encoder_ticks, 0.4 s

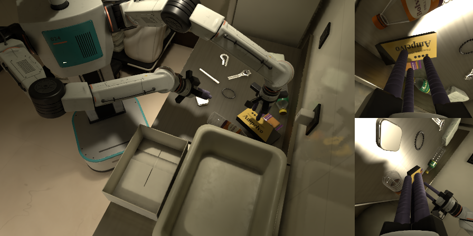R joints 94 -14 81 78 69 37 37, 475 455 122, 13 76 -63, -85 41 32, 9. L joints 125 16 -38 65 46 -75 -99, 631 624 105, -1 0 -100, -96 -29 1, 41. Torso joints 661. Camera 1053 69 1001, -50 21 -84, 39 92 0
3113,1885,2969,2939,2829,2469,2467,9,3468,2234,1611,2787,2574,1193,917,41,661

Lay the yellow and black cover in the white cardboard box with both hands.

3045,1836,2931,2858,2814,2425,2457,7,3430,2248,1627,2783,2575,1236,876,41,661
